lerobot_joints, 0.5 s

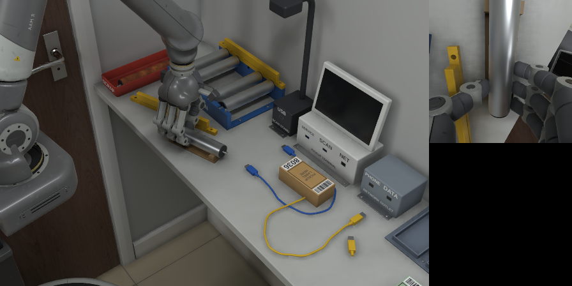R joints 1 19 -10 123 -10 48 145, 471 -79 41, -6 -1 -100, -98 -17 7, 28, tips 0 -26 175, 30 25 178, 0 25 178, -30 25 178. Torso joints 746. Camera -242 -946 978, 52 54 -66, 72 -70 -2
{"j1.pos": 1.4, "j2.pos": 19.3, "j3.pos": -9.7, "j4.pos": 123.3, "j5.pos": -9.8, "j6.pos": 47.9, "j7.pos": 145.1, "grip.pos": 18, "thumb_x.pos": 0.0, "thumb_y.pos": -26.2, "thumb_z.pos": 175.2, "index_x.pos": 30.3, "index_y.pos": 24.8, "index_z.pos": 177.7, "middle_x.pos": 0.0, "middle_y.pos": 24.9, "middle_z.pos": 177.9, "ring_x.pos": -30.3, "ring_y.pos": 25.0, "ring_z.pos": 177.9, "t1.pos": 746.1}

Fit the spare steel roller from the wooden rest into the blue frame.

{"j1.pos": 0.1, "j2.pos": 13.2, "j3.pos": -9.8, "j4.pos": 118.3, "j5.pos": -15.4, "j6.pos": 61.6, "j7.pos": 138.2, "grip.pos": 8, "thumb_x.pos": 0.0, "thumb_y.pos": 7.7, "thumb_z.pos": 159.2, "index_x.pos": 30.3, "index_y.pos": 6.0, "index_z.pos": 170.9, "middle_x.pos": 0.0, "middle_y.pos": 6.1, "middle_z.pos": 171.1, "ring_x.pos": -30.3, "ring_y.pos": 6.2, "ring_z.pos": 171.1, "t1.pos": 746.1}
